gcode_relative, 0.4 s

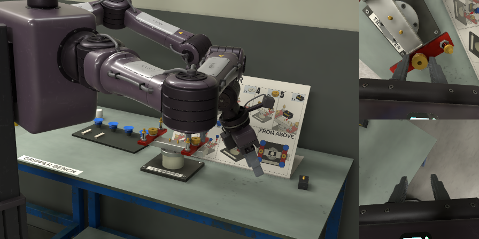R 388 -406 183, 37 -21 -91, -49 -87 0, 44. L 492 -76 119, 0 0 -100, 96 -27 0, 37. Base. Camera -486 -1145 714, 61 71 -35, 77 -64 3

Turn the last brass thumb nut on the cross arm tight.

T2 G91 G1 X0.3 Y0.0 Z0.0 A0.2 B-0.1 C47.5 S37.1
